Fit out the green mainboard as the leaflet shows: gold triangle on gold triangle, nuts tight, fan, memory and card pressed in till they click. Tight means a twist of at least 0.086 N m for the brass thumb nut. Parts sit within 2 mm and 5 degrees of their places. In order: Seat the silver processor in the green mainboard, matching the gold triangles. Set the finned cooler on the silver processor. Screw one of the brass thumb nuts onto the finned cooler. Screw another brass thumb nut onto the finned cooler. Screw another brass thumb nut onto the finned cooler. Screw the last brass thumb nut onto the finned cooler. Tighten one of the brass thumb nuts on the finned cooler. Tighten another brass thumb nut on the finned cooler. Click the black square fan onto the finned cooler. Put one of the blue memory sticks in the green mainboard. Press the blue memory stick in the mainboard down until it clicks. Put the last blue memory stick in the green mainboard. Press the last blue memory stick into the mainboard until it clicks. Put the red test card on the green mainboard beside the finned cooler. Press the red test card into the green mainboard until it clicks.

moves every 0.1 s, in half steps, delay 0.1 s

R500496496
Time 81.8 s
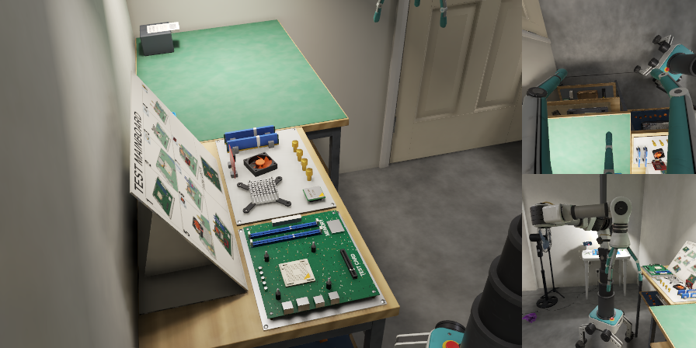C537 R597617572500600500463500407175t500404700i583548700m417548700e685553548

R495498487t500506500i495497500m505497500
R487502473t500512500i490494500m510494500
R471508445500504500500t500512500i490494500m510494500
R455514419500508500500t500511500i491495500m509495500
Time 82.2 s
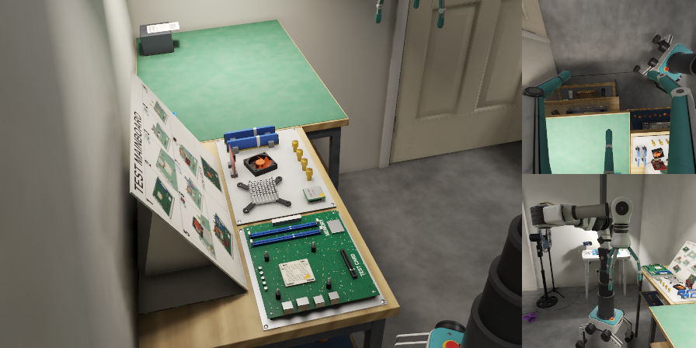C537 R595618569500600500463500407156t500416700i573542700m427542700e684553548

R442518396500514500500t500511500i490495500m510495500
R435520385500520500500t500511500i491495500m509495500
R431520379500526500500t500511500i491495500m509495500
R431520379500530500500t500511500i491494500m509494500
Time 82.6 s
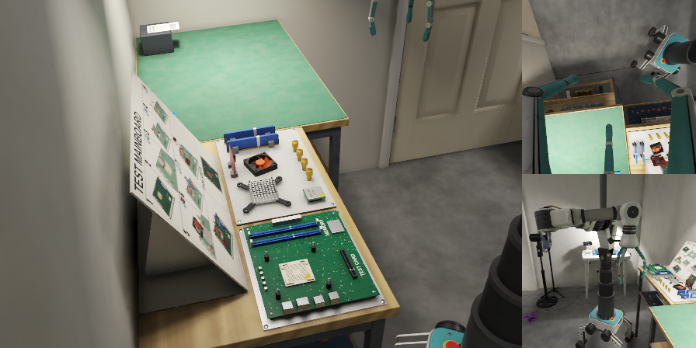C537 R586621554500600500455500411132t500429700i563536700m437536700e678556551

R431520379500534500500t500511500i491494500m509494500
R431520379500534502500t500511500i490494500m510494500
R431522379500536502500t500511500i490495500m510495500
R431520379500536502500t500511500i490495500m510495500e390554514
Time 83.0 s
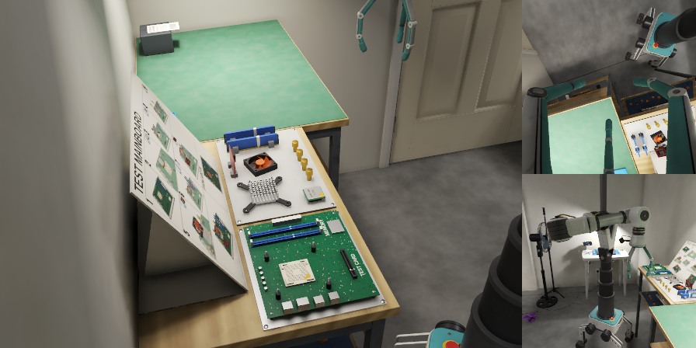C537 R574625534500600501439501421102t500444700i551529700m449529700e663566557

R431522379498536500500t500512500i490494500m510494500e383556507
R431520379498536500500t500512500i490494500m510494500
R431520377498536500500t500512500i490494500m510494500
R431520377500536500500t500505500i490494500m510494500e371538484
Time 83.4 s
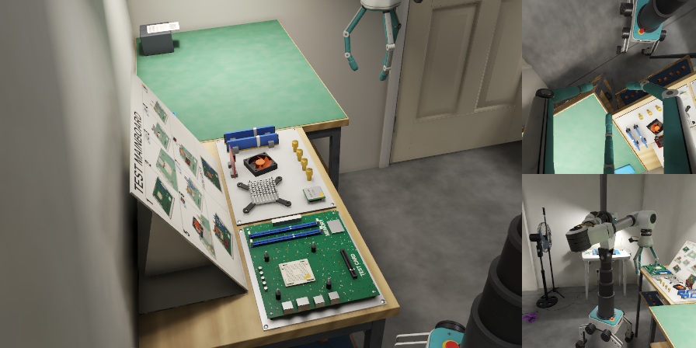C537 R560629512501600500422500437068t500462700i536521700m464521700e635579558

R431520377500536502500t500505500i495497500m505497500e377514480
R431520379500536502500e376500472
R433522379500536502500t500512498i489494497m511494497e380490469
R433522381500536500500t500500499i499499500m501499500e377492458
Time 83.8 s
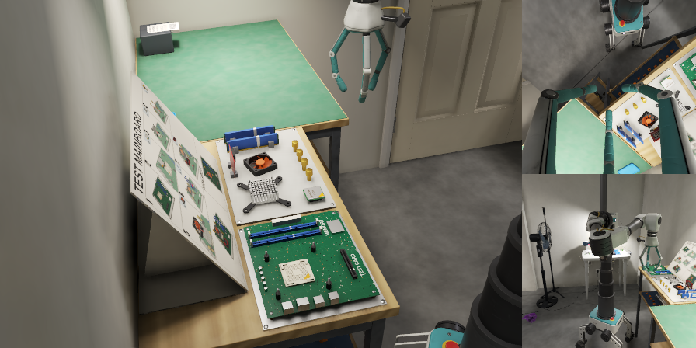C537 R550633494500600500412500452056t500467700i530517700m470517700e618581555

R433522381500534500500t500497500e380494450
R433520379498532500500e385488445
R433524379498528502500e391496437
R433530383500522502500e398510430
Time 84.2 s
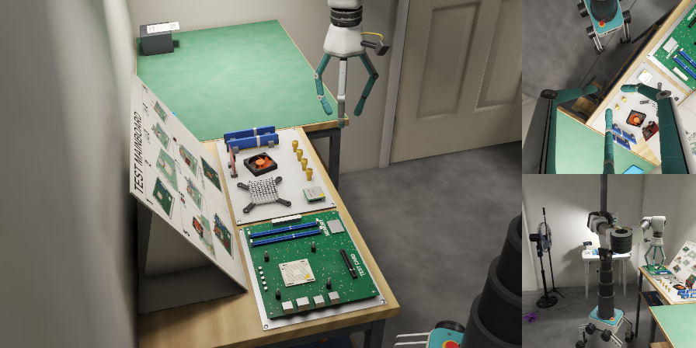C537 R538637475501600500405501470054t500466699i529517700m471517700e595580546

R438548392500514502500e412528429
R447568405
R461580428
R476578452
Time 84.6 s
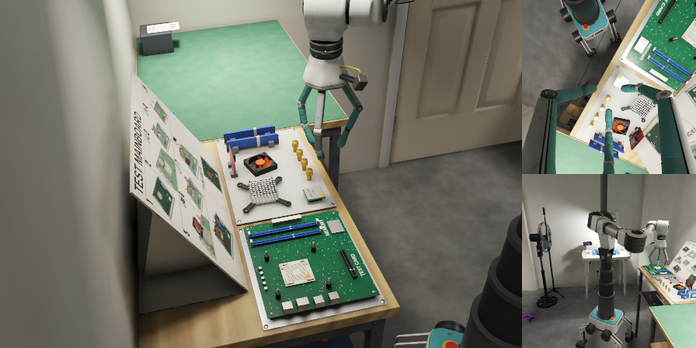C537 R527647456501600500402501478055t500466699i529517700m471517700e576584531

R488562477
R497546490
R500528496
R502518496
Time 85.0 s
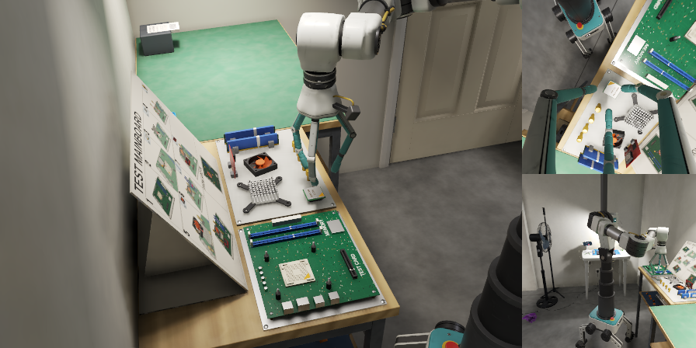C537 R525657453501600500402501478055t500466699i529517700m471517700e576590529

R502510498
hold
R500502498
hold
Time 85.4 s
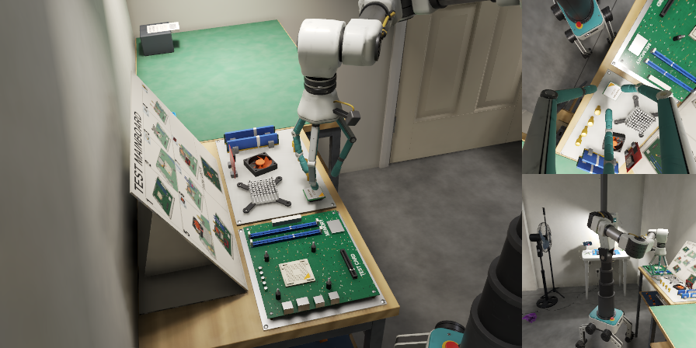C537 R525658453500600500402500478055t500466699i529517700m471517700e576591529

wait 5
R502496496
R503496494
hold
hold
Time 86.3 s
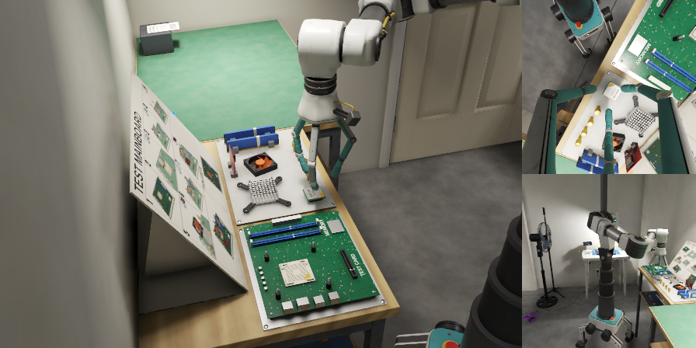C537 R525658453500600500402500478055t500466699i529517700m471517700e576591529

hold
R502500498
R500512496
R498526496500502500500
R498540496
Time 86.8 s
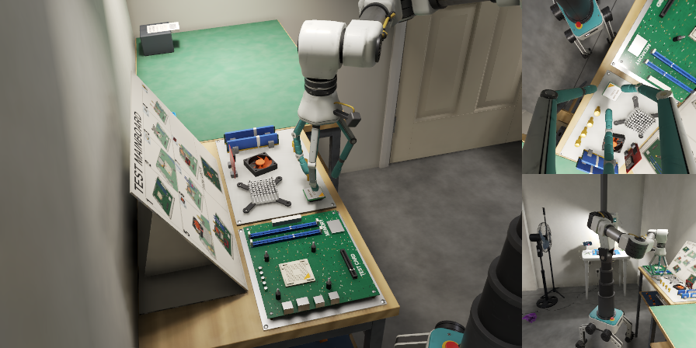C537 R525659453500600500402500478055t500466699i529517700m471517700e576591529

R498546496
R500540496
R500530496
R500516498
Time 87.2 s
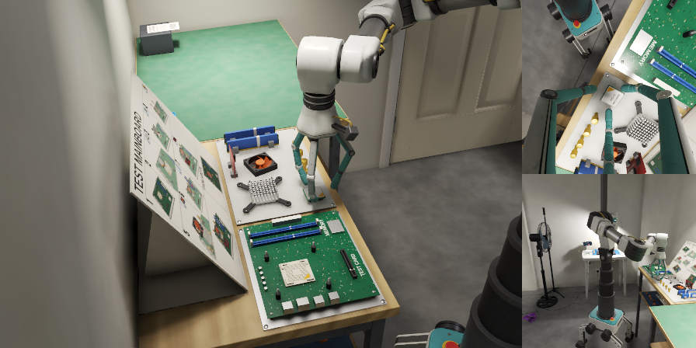C537 R525666452501600500402500479055t500466699i529517700m471517700e576595528

R500508498
hold
hold
hold
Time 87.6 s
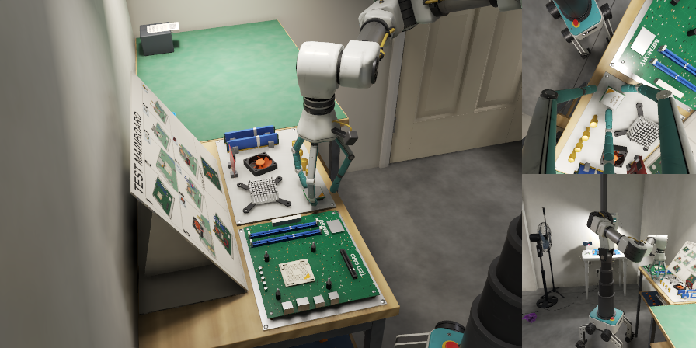C537 R525668452500600500402500479055t500466699i529517700m471517700e577596527

Rt500502500i497499500m503499500
Rt500508500i492496500m508496500
Rt500512500i489494500m511494500
Rt500512501i489494500m511494500
Rt500511500i500501499m500501499
Rt500500499i494499498m506499498
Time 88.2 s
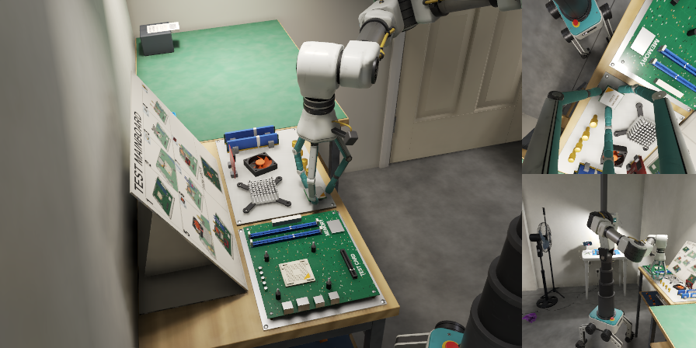C537 R525668452500600500402500479037t500480700i524512701m475512701e577596527

R502500498t500502498i488495496m512495496
Rt500502498i486492496m514492496
R502496498t500505499i487495497m513495497
R502482498
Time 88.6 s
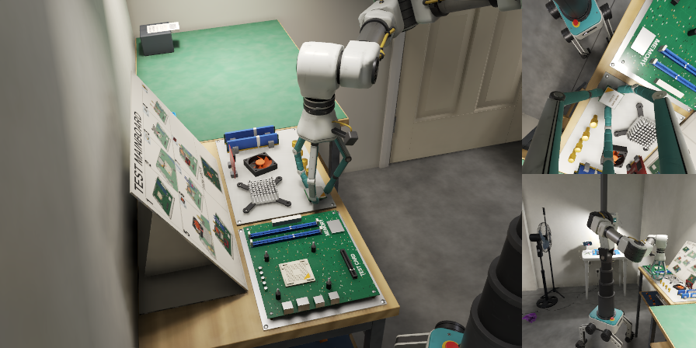C537 R525668452500600500402500479036t500480699i524511700m476511700e577596527

R501464494
R498446484
R495438467
R488444441e457474464
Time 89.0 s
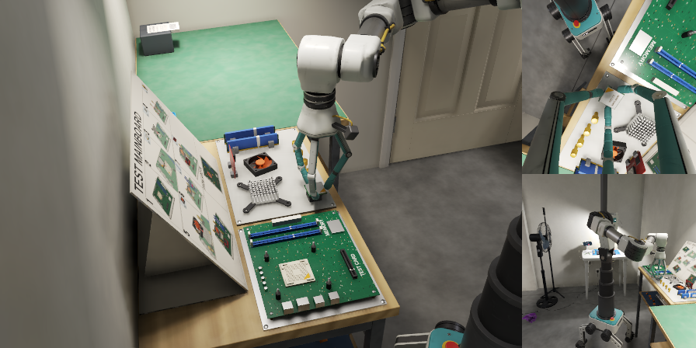C537 R525664452500600500402500479035t500481699i524512700m476512700e576594527

R484456416e443480442
R478472391e435488423
R476486377
R474492371
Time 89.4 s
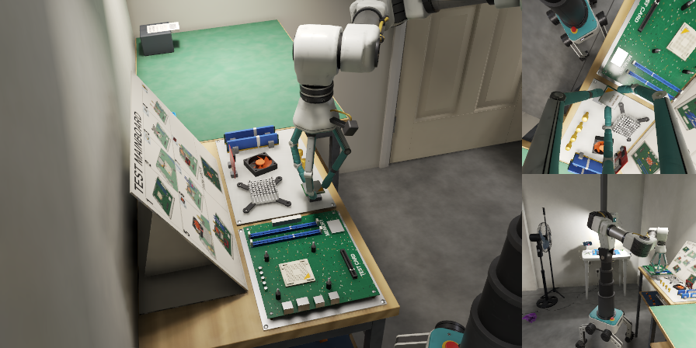C537 R522656438500600500402500479035t500481699i524512700m476512700e564591515

R474496371
R474498371
R474500371500498502500
R476506375
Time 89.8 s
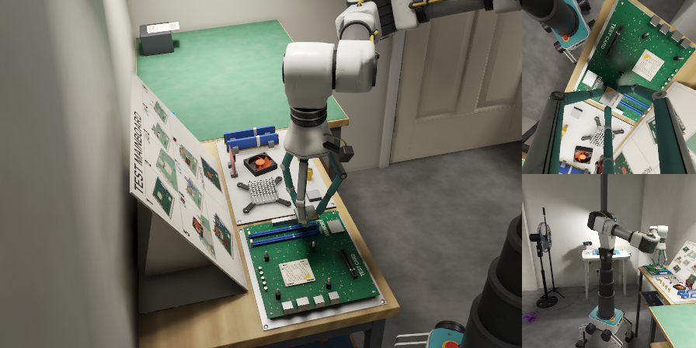C537 R517656416501600500402501479035t500481699i524512700m476512700e555591496

R479512385
R484520412
R488524439
R493524467i487497497m514497497
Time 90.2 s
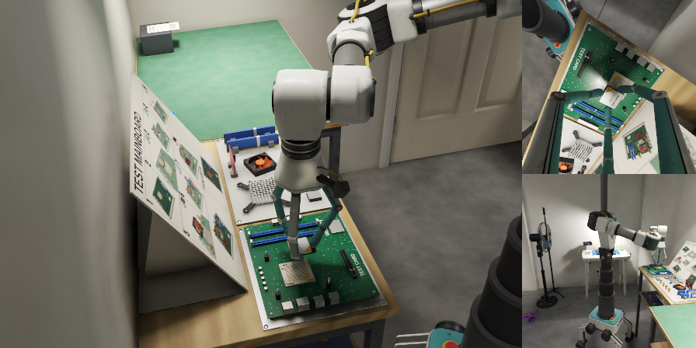C537 R513657400501600500402501478035t500481699i524512700m476512700e551592483

R497520486
R501516494
R502510498
R502506498
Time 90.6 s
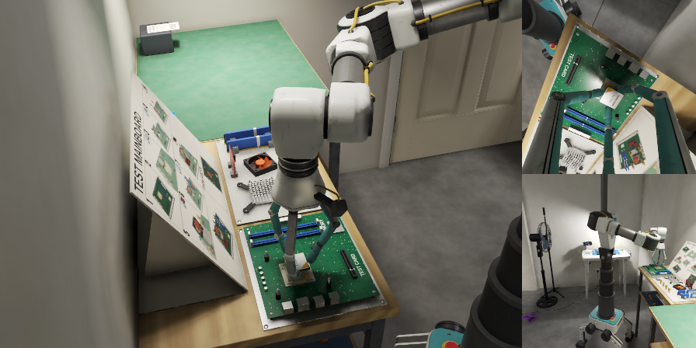C537 R512661396500600500402500478035t500481699i524512700m476512700e551594479

hold
R502502498
hold
hold
